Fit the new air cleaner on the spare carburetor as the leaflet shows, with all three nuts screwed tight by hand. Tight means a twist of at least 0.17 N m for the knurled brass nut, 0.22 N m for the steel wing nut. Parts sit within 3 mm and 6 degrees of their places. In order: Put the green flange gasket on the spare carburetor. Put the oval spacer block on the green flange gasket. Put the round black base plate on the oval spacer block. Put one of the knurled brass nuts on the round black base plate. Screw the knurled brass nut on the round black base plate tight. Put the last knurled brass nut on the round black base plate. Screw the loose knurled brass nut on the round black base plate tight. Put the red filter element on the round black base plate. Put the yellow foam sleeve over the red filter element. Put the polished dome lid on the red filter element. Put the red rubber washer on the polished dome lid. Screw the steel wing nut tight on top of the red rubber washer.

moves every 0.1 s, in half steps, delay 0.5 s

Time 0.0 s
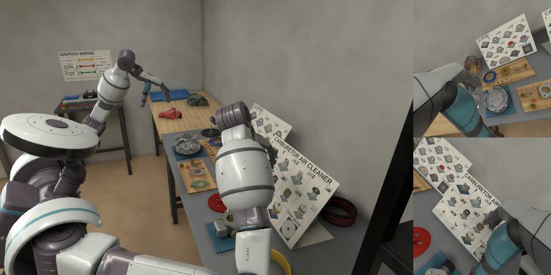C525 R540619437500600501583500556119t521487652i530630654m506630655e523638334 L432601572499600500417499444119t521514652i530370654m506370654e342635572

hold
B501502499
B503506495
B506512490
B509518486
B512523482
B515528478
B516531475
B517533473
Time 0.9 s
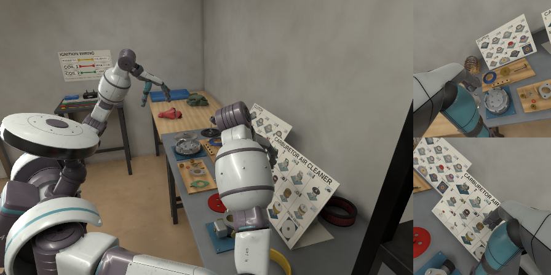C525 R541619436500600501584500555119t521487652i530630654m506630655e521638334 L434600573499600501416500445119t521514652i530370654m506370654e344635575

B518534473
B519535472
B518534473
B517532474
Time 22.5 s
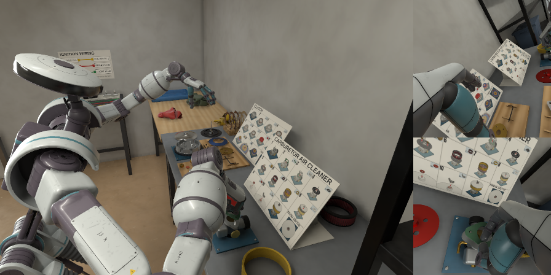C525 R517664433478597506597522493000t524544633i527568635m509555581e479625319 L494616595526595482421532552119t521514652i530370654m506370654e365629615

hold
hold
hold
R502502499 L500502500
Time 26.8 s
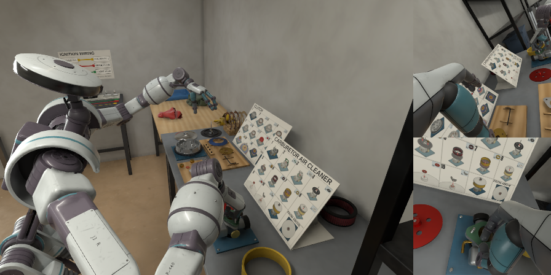C525 R517672433478597515597522496000t523545634i528569635m508554580e473626314 L495620595527594479426535557119t521514652i530370654m506370654e367633614

Rt500496500i500504500m500500499
Ri500505500
hold
hold
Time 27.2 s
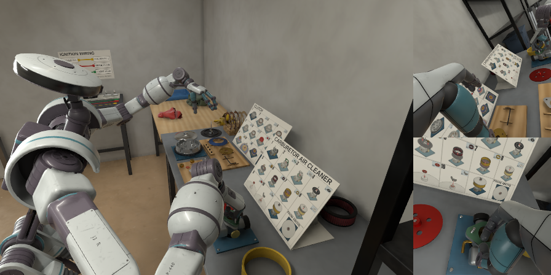C525 R517672433478596515597523496000t523544634i528570635m508554580e473626314 L495620595527594479426534557119t521514652i530370654m506370654e367633614

R499502494m500500501
R499488494
R500470493
R501448495
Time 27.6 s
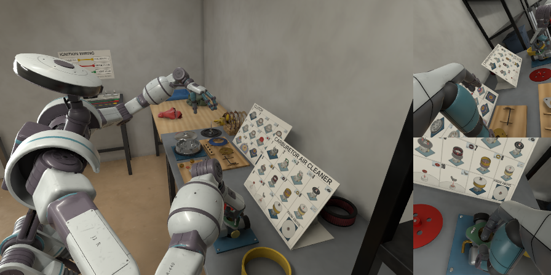C525 R517672433478596515597523496004t523540634i528574635m508554579e473626314 L496620595527594479426534557119t521514652i530370654m506370654e367633614

R502434496
R500438500i499501500m500499505
R501448502m500500507
R501472502t501501499m501500508
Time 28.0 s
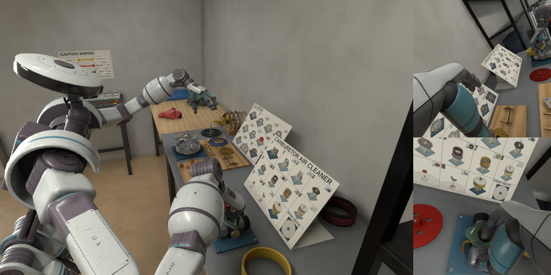C525 R517670433478596515597523496005t523539634i528575635m508554580e473625314 L496620595527594479426534557119t521514652i530370654m506370654e367633614

R503490501m501501507
Rm500500506
R499500498
hold
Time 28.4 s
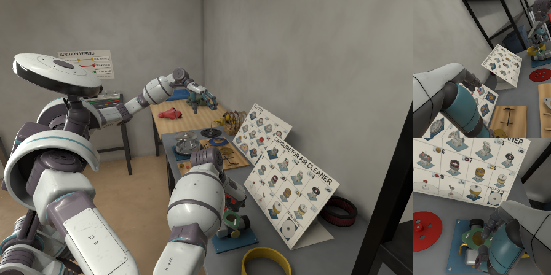C525 R517657432478596516597523495005t523539634i527575635m508554583e475622315 L496620595527594479426534558119t521514652i530370654m506370654e367633614

hold
Rt500499502i500502503m500500501
Rt500491510i498513513m500502511
Rt500472520i501532520m498517541
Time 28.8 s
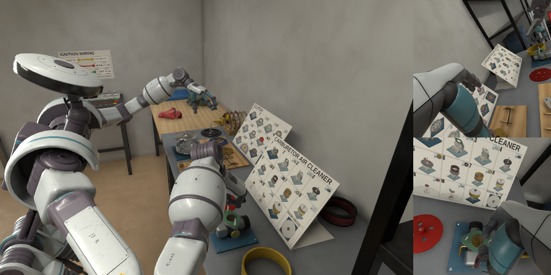C525 R517655433478596516597523495004t524540633i527576635m509554592e475621315 L496620595527594479426534558119t521514652i530370654m506370654e367633614

Rt498456517i504542515m499553557
Rt500462509i507535505m501570547
Rt498472500i507518500m502552520
Ri504508499m502527502
Ri502505499m501512500
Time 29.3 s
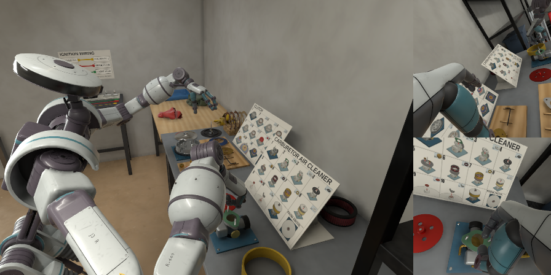C525 R517655433478596516597523495014t524535639i525585645m508554600e475621315 L496620595527594479426534558119t521514652i530370654m506370654e367633614

Rm501508500
hold
R497500511500496500500t500504501i500497501m500497500
R489500541501484497500t500506502i500499500m500499500
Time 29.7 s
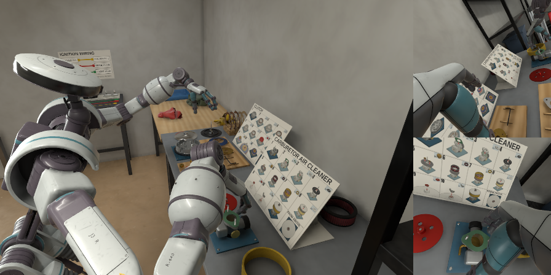C525 R517655433478596516597523495114t523489653i533626655m508621655e475621315 L496620595527594479426534558119t521514652i530370654m506370654e367633614

R479500572501474495500
R473500589500468493500t500505501i500499500m500498500e549520560
R474500594499466491500t500504500i500495501m500494500
R472498595502464492500i500493501m500490500
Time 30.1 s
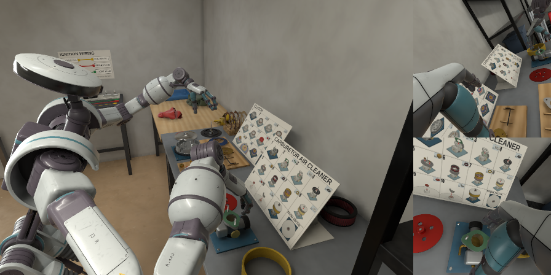C525 R517655433478596516597523495119t522486652i534630654m509630654e476621316 L496620595527594479426534558119t521514652i530370654m506370654e367633614

R471498593502464492500t499504499i500492500m500489500
R473498592502466492500i500492500m500495500
R474500594502466492500t500506500i500491500m500495500
R471502593502464492500t500506500i500496500m500495500
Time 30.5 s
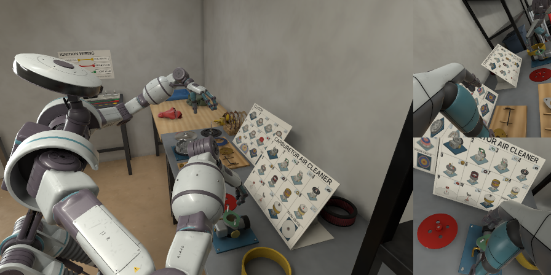C525 R512655448479597512597519515114t522493654i533627654m509627655e485626328 L496620595527594479426534558119t521514652i530370654m506370654e368633614

R471500593502464492500t500508500i500495500m500493500
R473498592502466492500t500505500
R473498592502466492500t500505500i500496500m500495500
R471498593502464492500t500505500i500496500m500495500
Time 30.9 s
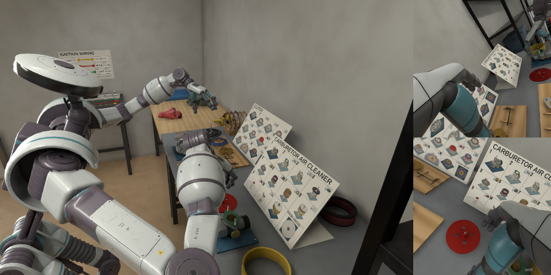C525 R506655468483598507591513540098t521498653i533617655m509617655e495631344 L496620595527594479426534558119t521514652i530370654m506370654e368633614

R471500593502464492500t500505500i500496500m500495500
R471500593503466494500i500496500m500497500
R472500590503466494500t500506500i500498500m500497500
R472498590502466492500t500500501i500501500m500499500
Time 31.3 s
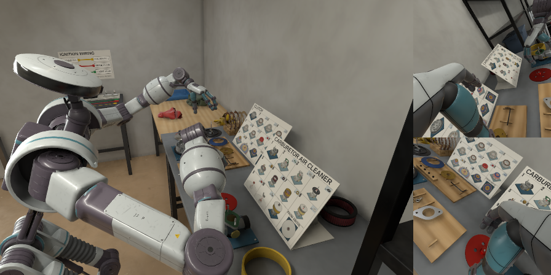C525 R500655488487599503578508563084t521506653i533611655m509610655e502633362 L496620595527594479426534558119t521514652i530370654m506370654e368633614

R472500590502466492500t500499500i500499500m500501500
R473502589502466492500t500498500m500501500
R475512581503468494500
R481534559502478496500
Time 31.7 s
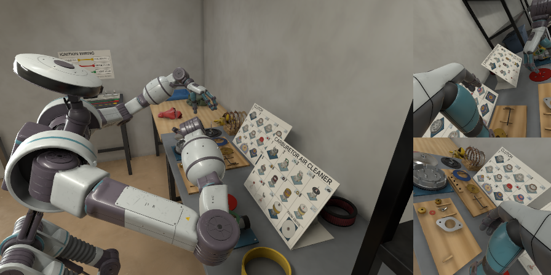C525 R494655509492600501558504581074t521511653i533606655m509605655e506634380 L496620595527594479426534558119t521514652i530370654m506370654e368633614

R489554537503490498500
R495568519
R496572509502500499500
R497568506
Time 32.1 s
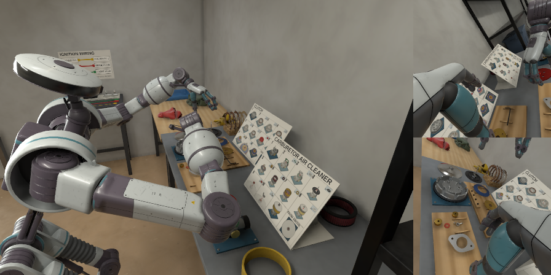C525 R488655528498600500536500593074t521511653i533605655m509605655e508633398 L496620595527594479426534558119t521514652i530370654m506370654e368633614

R497554506
R499528503
R500508500
hold
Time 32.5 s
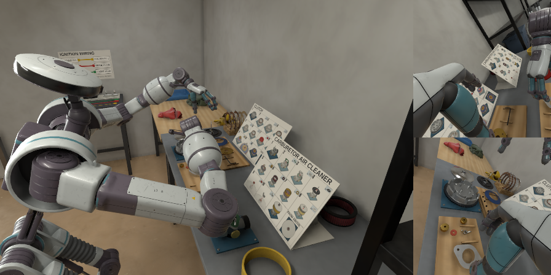C525 R486667536500600501528499596073t521511653i533605655m509605655e506640401 L496620595527594479426534558119t521514652i530370654m506370654e368633614

hold
R506514494
R510530490
R509536492
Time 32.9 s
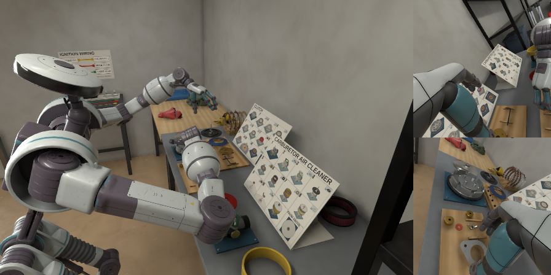C525 R486676537500600501529499596073t521511653i533605655m509605655e504644401 L496620595527594479426534557119t521514652i530370654m506370654e367633614

R505534497
R499528498
R498520501
R500518500498500501500i501500500
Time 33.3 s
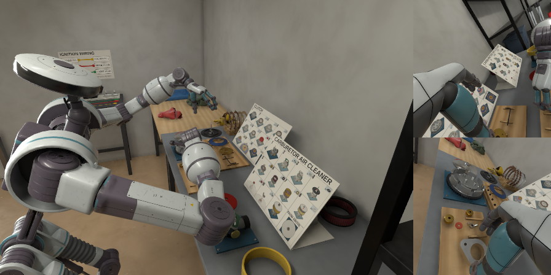C525 R487679536500600501529499596073t521511653i533605655m509605655e504645399 L495620595527594479426534557119t521514652i530370654m506370654e367633614

hold
hold
hold
R500510500
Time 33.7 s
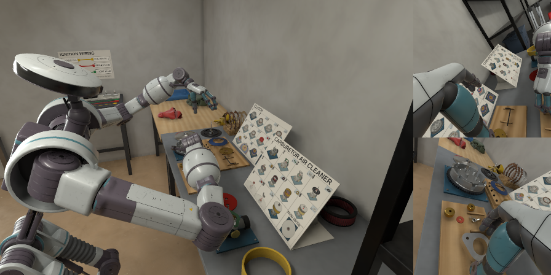C525 R487683536501600503529497596073t521511653i532604655m509605655e503648397 L495620595527594479426534558119t521514652i530370654m506370654e367633614

R500504500t500501500i501498501m500498500
Rt500505500i501495500m500495500
R498504501m500495500
Ri500495500m500495500
Rt500499500i500495500m500495500
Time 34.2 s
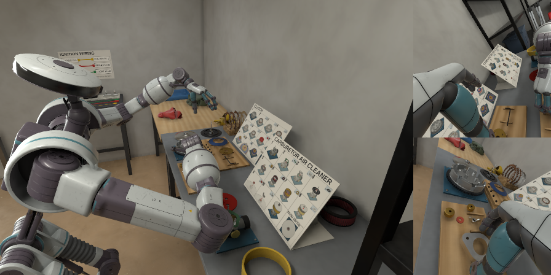C525 R487684536500600504529496596073t521511653i533604654m509605655e503648397 L495620595527594479426534558119t521514652i530370654m506370654e367633614

Ri500495500m500495500
Rm500495500
Ri500495500m500495500
Ri500495500m500495500
